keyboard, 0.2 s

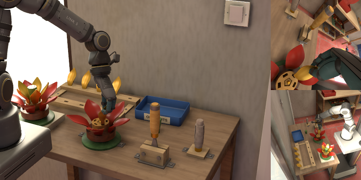R -105 646 1209, -23 95 20, 46 29 -84, 0, tips 14 35 103, 19 48 103, 4 46 100. Base. Camera 1592, -1 43 90, 100 1 0

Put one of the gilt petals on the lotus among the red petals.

> w1
